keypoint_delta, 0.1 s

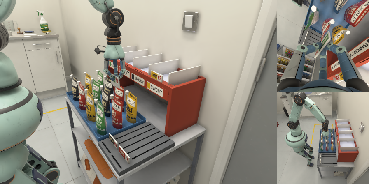R -99 293 743, 1 100 -6, 82 2 57, 1, tips 0 -11 146, 4 4 145, -6 4 145. Base. Camera 571, 1 44 90, 100 -2 0

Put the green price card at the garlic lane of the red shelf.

R495478549492500494508500505t500519489i480486484m519488485 B500500500
